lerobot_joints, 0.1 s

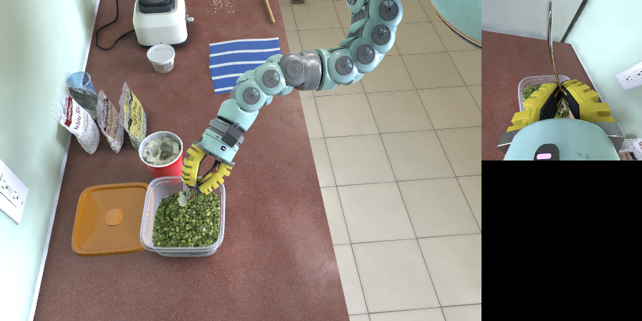R joints -54 2 -25 23 -2 -18 -98, 283 497 187, -8 89 -45, 73 36 57, 0. Torso joints 825. Camera -25 715 802, 37 -42 -83, -76 -65 -2
{"j1.pos": -53.6, "j2.pos": 2.0, "j3.pos": -25.4, "j4.pos": 23.2, "j5.pos": -1.6, "j6.pos": -18.2, "j7.pos": -97.5, "grip.pos": 0, "t1.pos": 824.6}

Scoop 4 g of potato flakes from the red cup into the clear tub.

{"j1.pos": -46.9, "j2.pos": 3.1, "j3.pos": -26.4, "j4.pos": 22.1, "j5.pos": -1.3, "j6.pos": -21.0, "j7.pos": -91.6, "grip.pos": 0, "t1.pos": 824.6}
